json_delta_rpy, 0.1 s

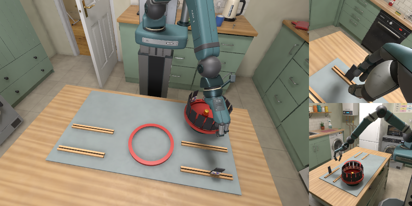R 631 346 1006, -3 24 -97, 98 20 2, 18, tips 15 31 124, 21 63 126, 4 63 125. Base. Camera 1002 129 1479, -69 -7 -72, -15 99 5

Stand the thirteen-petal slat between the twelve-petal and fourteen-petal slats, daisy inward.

{"arm": {"position": {"x": 21.7, "y": 5.2, "z": -4.8}, "rotation": {"roll": 1.3, "pitch": 0.5, "yaw": -2.2}}}
